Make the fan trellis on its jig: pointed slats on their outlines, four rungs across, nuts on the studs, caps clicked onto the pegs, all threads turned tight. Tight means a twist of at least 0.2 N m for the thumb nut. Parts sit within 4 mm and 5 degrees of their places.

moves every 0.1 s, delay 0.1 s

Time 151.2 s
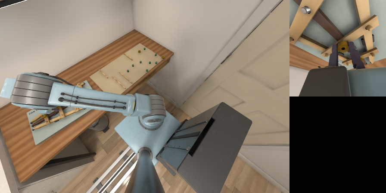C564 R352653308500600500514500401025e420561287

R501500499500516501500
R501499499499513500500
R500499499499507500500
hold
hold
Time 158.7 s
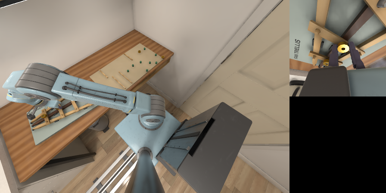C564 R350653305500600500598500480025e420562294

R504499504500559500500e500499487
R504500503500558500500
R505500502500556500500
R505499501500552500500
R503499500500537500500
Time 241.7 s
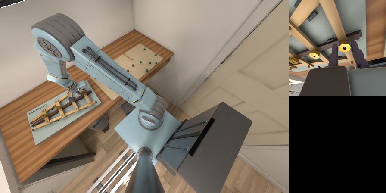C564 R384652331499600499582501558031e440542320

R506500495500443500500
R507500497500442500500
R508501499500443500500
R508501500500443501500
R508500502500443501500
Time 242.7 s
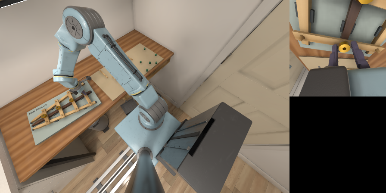C564 R391652331500600500407500535031e449545340

R501501507500452501500
R499500505500469500500
R497500501500489500469
hold
hold
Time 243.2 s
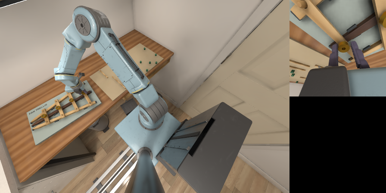C564 R391652333499600500402499479028e452548347

hold
R500500499500503500500
R500500497500520500500
R500500495500539499500
R499500495500549499500
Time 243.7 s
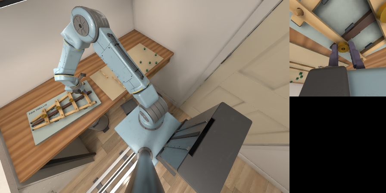C564 R391653333499600500400499501025e451547345

R498500495500552500500
R497500495500554500500
R496500495500555500500
R495500497500556500500
R494500498499558500500
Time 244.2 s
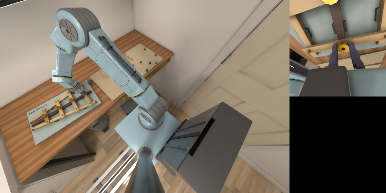C564 R389653330499600500448500585025e447543335

R493500499499559500500
R493500501500559500500e491499484
R494500502499557500500
R494500503499558500500
R495500504499558499500
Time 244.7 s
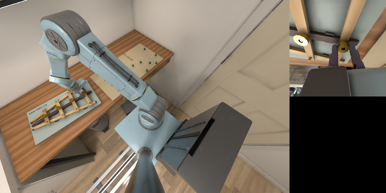C564 R386653330499600500554501584025e442542325

R496500505499558500500
R498500506500559500500
R499499506500558500500
R500499506499558500500
R502500506499558500500
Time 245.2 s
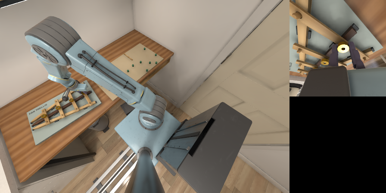C564 R385653333500600500599500488025e438542315

R503500505500558500500
R504499504500559500500
R505499503499558500500e495501484
R506500502499559500500e495502483
R506500501499556500500e495503481
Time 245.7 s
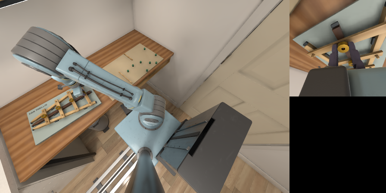C564 R387653336500600500533500406025e434543305

R505499499499551500500e495503481
R504499499499537500500e496502486
R502500499500516500500e498501495
hold
hold
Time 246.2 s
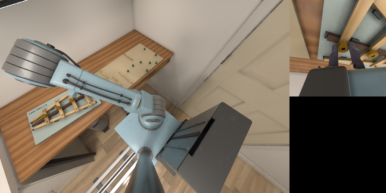C564 R389653336499600500468500405025e432545297

R499499500499500500510
R500499500499500500506
hold
R500500500500498500500
R500500502500495500500
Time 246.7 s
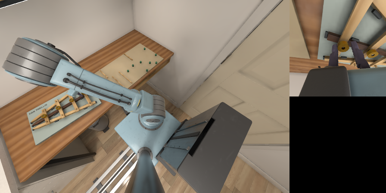C564 R389653336499600499469499405031e432544297

R498500503500482500500
R496500502500464500500
R494500500501451500500
R493500499501445500500
R493500497500443500500
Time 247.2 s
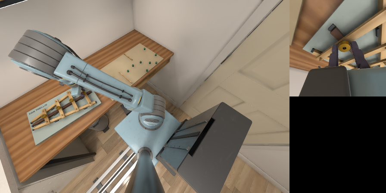C564 R387653336500600500528500404031e433543303

R494500496500443500500
R495500495500443500500
R496500493500442500500
R497500493500442500500
R499500492500443500500
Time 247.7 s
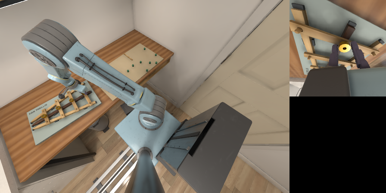C564 R384653334500600500598500482031e437543313

R501500492500443500500e508499519
R503500493500442500500
R505500494500442500500
R506501494500443500500
R507500496500443501500
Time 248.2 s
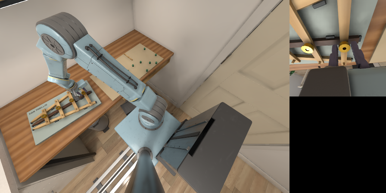C564 R385653330500600499560500580031e441542323

R507500498500443501500
R508500499500442500500
R508501501500443500500
R507500503500443500500
R506500504500444500500
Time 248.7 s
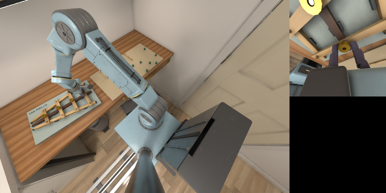C564 R389653329500600499456501590031e446543333

R506501505500445500500
R505501506500446501500
R503500506500447501500e510508521
R501500506500449500500
R500500506500459500500
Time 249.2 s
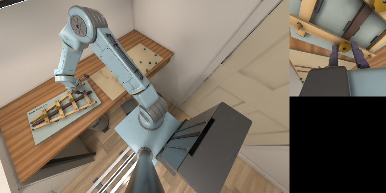C564 R391653332499600500400499508031e451546343

R498500503500478500500
R498500500500493500469
hold
hold
R500500500
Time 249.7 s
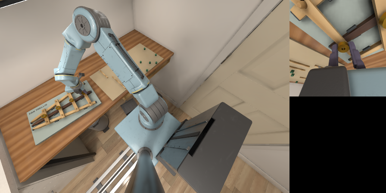C564 R391653333499600500402499479026e452548347

hold
hold
R500500499500509500500
R500500497500528500500
R499500495500544500500
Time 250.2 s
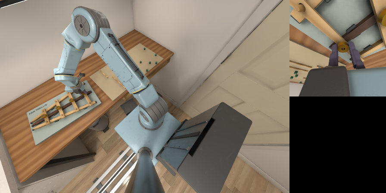C564 R391653333500600500400500491025e452548346

R498500495500551500500
R497500495500553500500
R496500495500554500500
R495500496500555500500
R495500497500556500500e492497484
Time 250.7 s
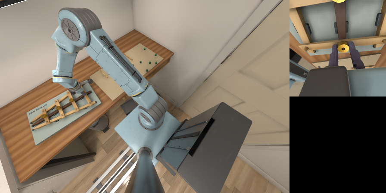C564 R389653330500600500438500578025e448544337

R494500498499557500500
R494500500499558500500
R493500501500559500500
R494500503500559500500
R494500504499558500500
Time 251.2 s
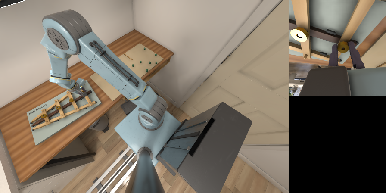C564 R386653330499600500542500591025e443542327

R496500505499558500500
R497500505499559500500
R498500506499558500500
R499500506499559500500
R501500506500559500500
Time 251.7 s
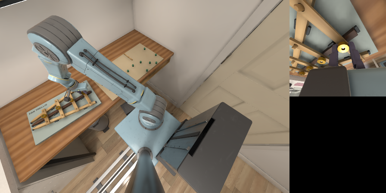C564 R384653333500600500600500502025e438542317

R502500505500558500500
R504500505499559500500e495501485
R504500504499558500500e495501485
R505500502500558500500e494501482
R506500501500557500500e494502480
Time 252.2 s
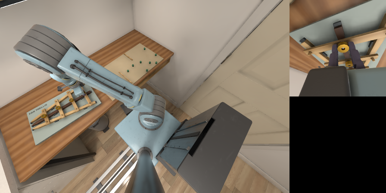C564 R386653336499600500546500411025e435543307

R506500500499555500500
R505499499499548500500
R502499499499528500500
R500500499499509500500
hold
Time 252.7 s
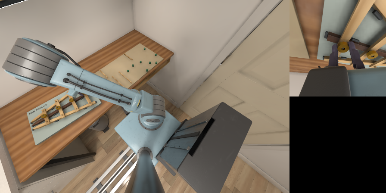C564 R389653336500600500469500405025e432544297

hold
R500500500500499500510
R500499500500499500506
hold
R499500499499500500500
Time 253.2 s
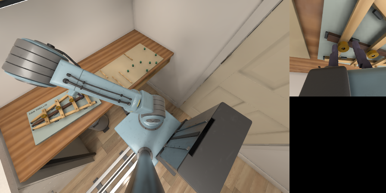C564 R389653336499600500468500405032e432544297

R500500500499499500500
R500500502500496500500
R499500503500484500500
R496500502500465500500
R494500501500452500500
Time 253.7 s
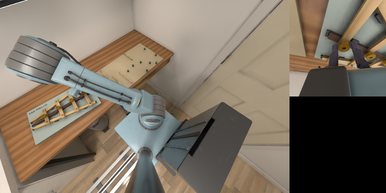C564 R388653337500600499487499401031e432544299

R493500499500446500500
R493500497500443500500
R494500496500442500500
R495500495501443500500
R496500494500442501500e507499520
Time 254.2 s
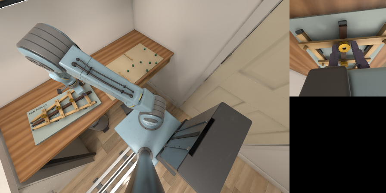C564 R385653335500600499579500439031e435543309

R497500492500442500500e508499521
R499500493500443500500e507499518
R501500492500443500500e507499516
R503500493500443500500
R504500494500442500500
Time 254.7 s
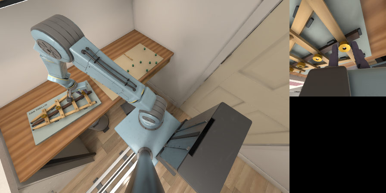C564 R384653331500600499590501545031e439543319

R506500494500443500500
R507501495500443500500
R507500497500443501500
R508500499500443501500
R508500501500443500500
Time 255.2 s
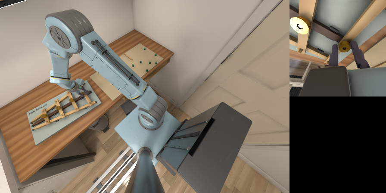C564 R387653329499600499501501600031e444543328

R507501503500443500500
R506501504500444500500
R506500505500446500500
R504500505500446501500
R503500506500447501500e511510525
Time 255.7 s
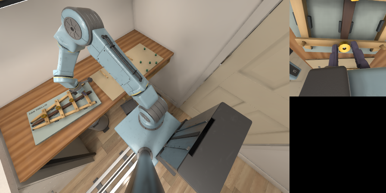C564 R391653331500600500413500549031e449545339

R502500507500449500500e510512525
R501501507500457500500
R498501503500476500500
R497500500500492500469
hold
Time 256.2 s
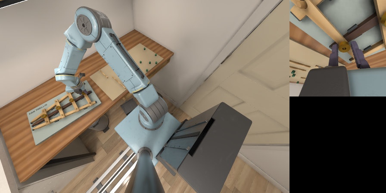C564 R391653333499600500402499480031e452549348

hold
R500500500500501500500
hold
hold
R500500500500507500500
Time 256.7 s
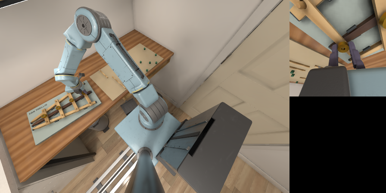C564 R391653333499600500402499480025e452549348

R500500497500526500500
R500501495500543500500
R499500494500551500500e491488476
R498500495500553500500e490489474
R497500495500554500500
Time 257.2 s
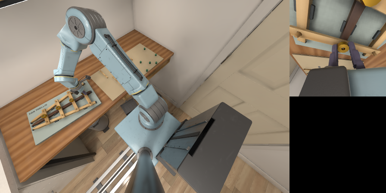C564 R391653331499600500410500544025e450546342

R495500496500556500500
R494500497500557499500
R494500498500557499500
R494500500500558500500
R494500501499559500500
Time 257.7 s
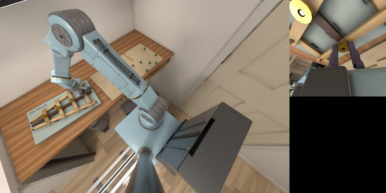C564 R388653330500600500497500600025e445543330

R494500502499558500500
R494500503500558500500
R495500505499558500500
R497500506499558500500
R498500506500558500500
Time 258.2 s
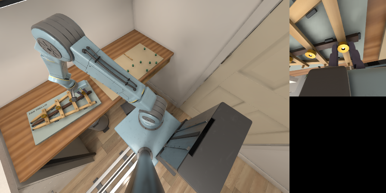C564 R385653332500600500588501547025e440542320

R499500506500559500500
R501500506499559500500
R502500506499558500500e495501486
R504500505500558500500e495501485
R505500504500558500500
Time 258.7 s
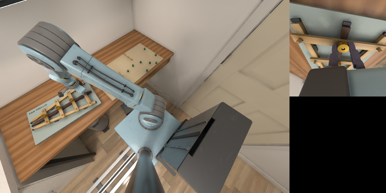C564 R385653335499600500581500441025e436543310

R505500503499558500500
R506500502499557500500
R506499500499555499500
R505499499499549499500
R503500499500531500500
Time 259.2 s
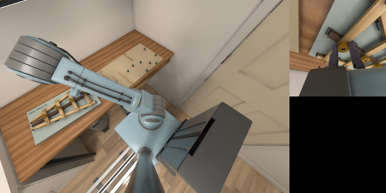C564 R388653336500600500487500401025e432544299

R501500499500511500500
hold
hold
R500500500499500500510
R500500500499500500506
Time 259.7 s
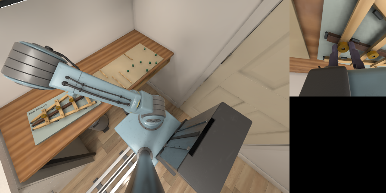C564 R389653336500600500469500405025e431545295

hold
hold
R500500500500499500500
R500499501500496500500
R499499502500486500500
R496500502500468500500
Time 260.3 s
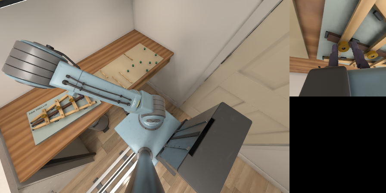C564 R389653336500600499474499404031e431545296

R494500502501453500500
R493500500501446500500
R493500497500444500500
R494500496500443500500
R495500495500442500500e507497522
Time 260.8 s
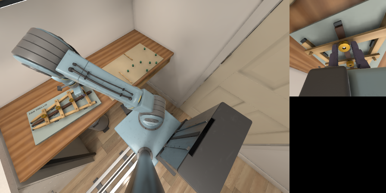C564 R385653336500600500562500422031e434544305

R496500494500441500500
R497500494500442500500
R499500492500443500500
R501500492500444500500
R502500493500443500500
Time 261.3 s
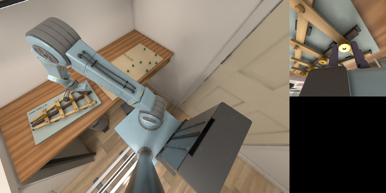C564 R384653332500600500598500521031e437543316

R504500493500442500500
R506500494500443500500
R507500495500443501500
R507501497500444501500
R508501499500443500500
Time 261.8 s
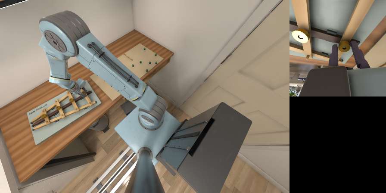C564 R387653329499600499525501597031e442542325

R508500501500442500500
R507500502500443500500
R506500504500444500500e511506523
R506501505500445500500
R505501506500446500500
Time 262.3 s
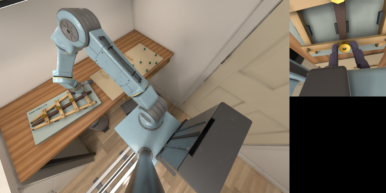C564 R390653330500600499426500567031e447544336

R503500506500447501500
R502500507500449500500
R501500506500455500500
R498500503500474500500
R498500501500491500469
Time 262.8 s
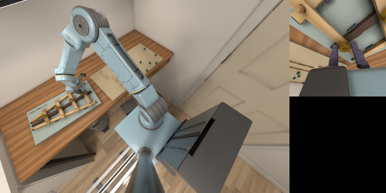C564 R391653333500600500402500483031e452547345

R498500500
hold
hold
R500500499500505500500
R500501497500523500500
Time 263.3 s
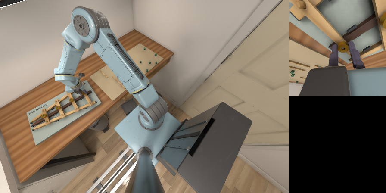C564 R391653333500600500402500481025e451548346

R500501495500542500500
R498501494500551500500
R497501495500552500500
R496501495500553500500e493495485
R495501496500555500500
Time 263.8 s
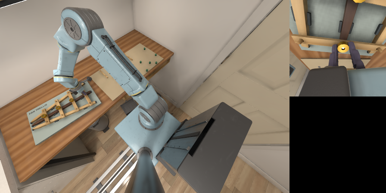C564 R390653331500600500419500559025e448545339

R494501497500557500500
R494500498500558500500
R493500499500558500500
R493500501499559500500
R494500502499558500500
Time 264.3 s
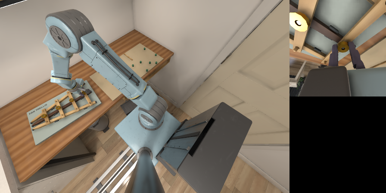C564 R387653330499600500515500599025e444543329

R494500503500557500500
R495500504499557500500
R496500505499558500500
R498500506499558500500
R499500506500557500500
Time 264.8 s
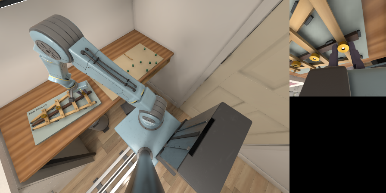C564 R385653332499600500595501531025e439542318

R501500506500555500500
R501500505499551500500
R502500504499540500500
R501500503500526500500e498501495
R501500502500519500500
